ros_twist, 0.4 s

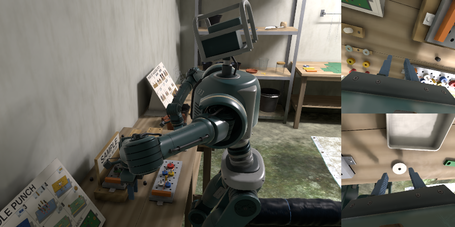R 231 -233 40, -22 -4 -98, 17 -99 0, 56. L 357 242 86, 0 1 -100, 0 -100 -1, 33. Base. Camera 50 1036 781, 17 -90 -40, -98 -18 -2

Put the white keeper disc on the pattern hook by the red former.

right_twist: {linear: {x: -0.004, y: -0.011, z: -0.013}, angular: {x: 0.00, y: 0.00, z: 0.00}}
right_gripper: {position: 0.056}
left_twist: {linear: {x: 0.000, y: 0.000, z: 0.000}, angular: {x: 0.00, y: 0.00, z: 0.00}}
left_gripper: {position: 0.033}
cmd_vel: {linear: {x: 0.000, y: 0.000}, angular: {z: 0.000}}
